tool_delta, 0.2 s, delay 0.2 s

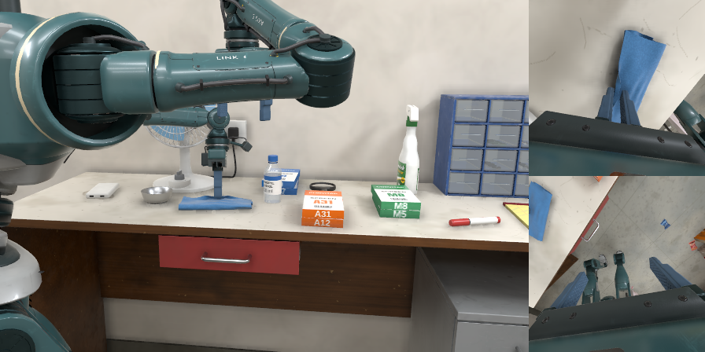R -42 75 906, 0 100 0, 72 0 -69, 110. L -129 330 1256, 2 97 -23, 4 -23 -97, 13. Base. Camera 469, 0 22 98, 100 -1 0

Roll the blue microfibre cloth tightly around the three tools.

L503526485520500500487 B500500500
